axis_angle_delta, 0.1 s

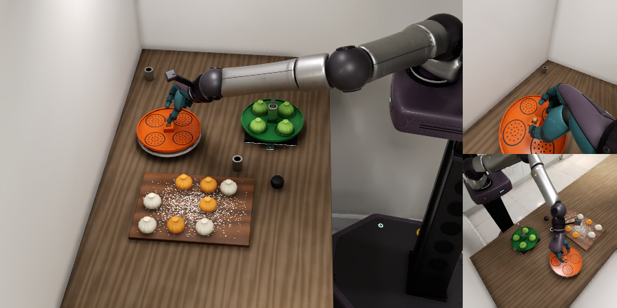R 736 171 107, 46 19 -87, 37 -93 0, 30, tips 15 16 124, 15 79 126, 6 43 74, -10 40 66, -22 39 59. Base. Camera 235 1464 1309, 17 -69 -71, -97 -24 0

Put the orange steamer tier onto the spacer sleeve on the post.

position: 0.2 0.1 -1.3; rotation: -0.10 -0.08 -0.99 4.0; thumb: 0.0 0.0 0.0; middle: 0.0 0.0 -0.1; ring: 0.0 0.0 0.0; little: 0.1 0.0 0.0
base: 0.0 0.0 0.0
